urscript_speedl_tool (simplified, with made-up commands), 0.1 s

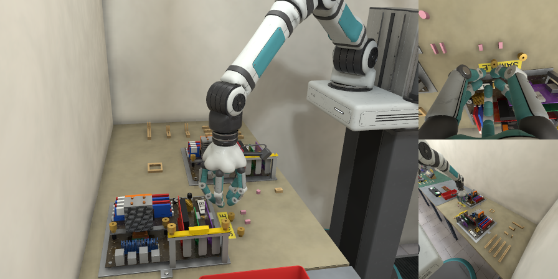R 40 473 783, 0 100 0, -78 0 -63, 25, tips 0 -21 147, 19 -6 146, 12 16 147, -12 16 146, -19 -6 147. Base. Camera 1332, 0 38 93, 100 -1 0

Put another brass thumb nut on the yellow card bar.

speedl(in_tool([-0.004, 0.005, 0.027, 0.00, 0.00, 0.00]), a=5)
rq_move(215)
set_thumb([0.000, 0.000, 0.000])
set_index([0.000, 0.000, 0.000])
set_middle([0.000, 0.000, 0.000])
set_ring([0.000, 0.000, 0.000])
set_little([0.000, 0.000, 0.000])
set_base([0.000, 0.000, 0.00])
